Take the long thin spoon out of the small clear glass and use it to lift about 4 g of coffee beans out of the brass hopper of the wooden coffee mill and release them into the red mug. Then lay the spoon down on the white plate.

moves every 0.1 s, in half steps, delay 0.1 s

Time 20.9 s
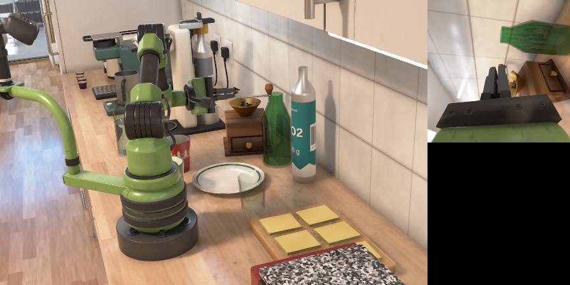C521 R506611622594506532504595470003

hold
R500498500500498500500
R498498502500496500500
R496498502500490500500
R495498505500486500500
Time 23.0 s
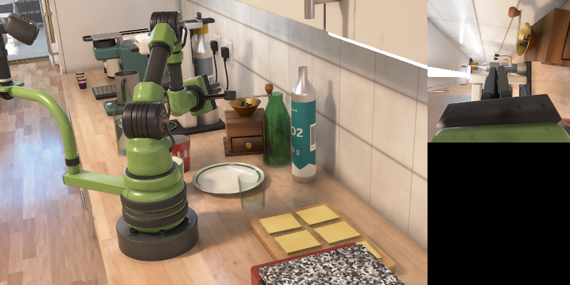C521 R493608629543507590524595481003

R463504511500458500500
R461506511500458500500
R461506509500458500500
R461506509500458500500
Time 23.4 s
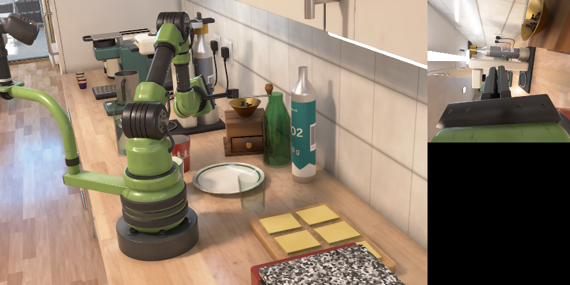C521 R488609630522507597528595487003

R463508507500458500500
R465510506500458500500
R468512504500456500500
R474512501500458500500
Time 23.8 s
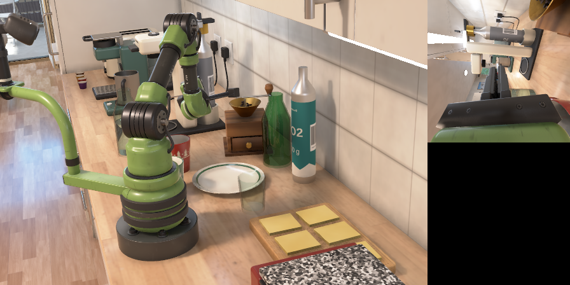C521 R482610632500506600530595494003

R482514498500458500500
R489518495500460500500
R501520492500462500500
R513524488500466500500
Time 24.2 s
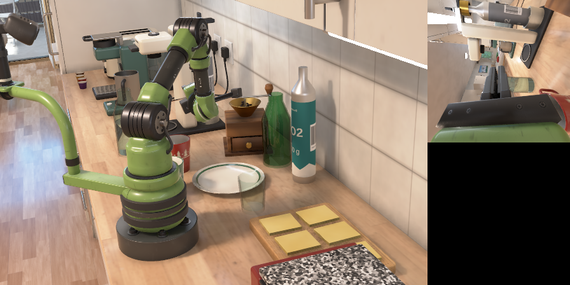C521 R479612631477506597531595501003

R524526485498470500500
R536528481498474500500
R546530478500478500500
R552530477500482500500
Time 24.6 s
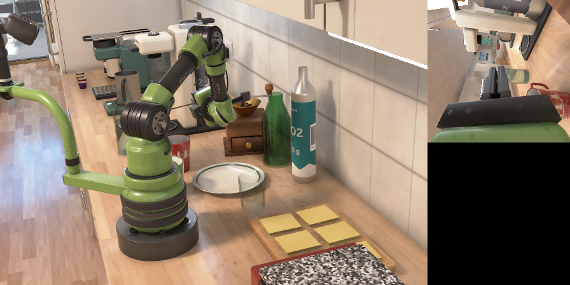C521 R483616629462507592530595505003

R555530475500484500500
R558530477498486500500
R558528477500490500500
R554526479500492500500
